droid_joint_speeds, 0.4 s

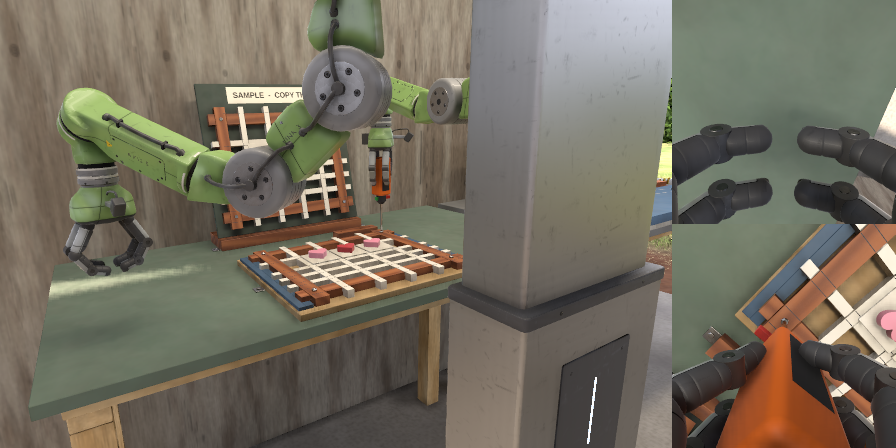R joints 4 11 64 31 131 132 -9, 590 -230 1027, 1 0 -100, -73 68 -1, 19, tips 19 -18 145, 18 17 145, -18 18 145, -18 -18 145. L joints 45 -4 40 79 117 151 -5, 371 485 966, 0 0 -100, -21 98 0, 14, tips 19 15 131, 18 -15 131, -18 -15 131, -18 15 130. Torso joints 824. Base. Camera -432 502 1210, 85 -48 -24, -50 -87 -3

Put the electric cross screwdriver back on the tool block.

[0.00, -0.02, 0.08, -0.05, -0.01, 0.01, -0.28, 0.97, 0.000, 0.000, 0.000, 0.000, 0.000, 0.000, 0.000, 0.000, -0.002, 0.000, -0.002, 0.000, 0.01, -0.01, 0.00, 0.01, 0.00, 0.00, -0.01, 0.89, 0.000, 0.000, 0.000, 0.000, 0.000, 0.000, 0.000, 0.000, 0.000, 0.000, 0.000, 0.000, 0.001, 0.000, 0.000, 0.000]
